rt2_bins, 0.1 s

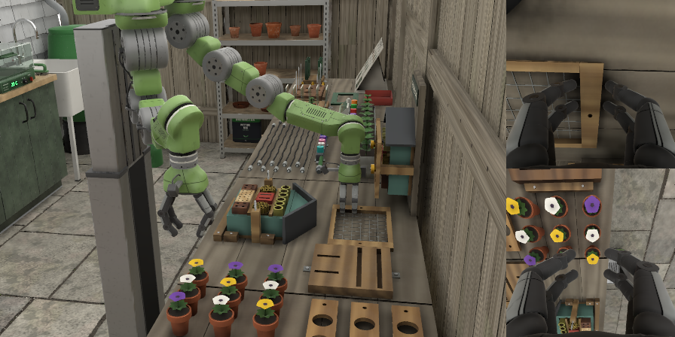R 294 -569 209, 0 0 -100, -100 -1 0, 42, tips 18 -29 146, 18 29 146, -18 29 146, -18 -29 147. L 631 16 16, 0 0 -100, 0 100 0, 41, tips 18 29 147, 18 -29 147, -18 -28 146, -18 29 147. Base. Camera 660 -1654 771, -18 92 -35, 98 19 -3

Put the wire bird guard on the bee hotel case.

0 128 128 128 128 128 128 170 128 128 128 128 128 128 128 128 128 128 128 128 128 128 128 128 128 128 190 128 124 128 128 132 128 128 132 128 128 124 128 128 128 128
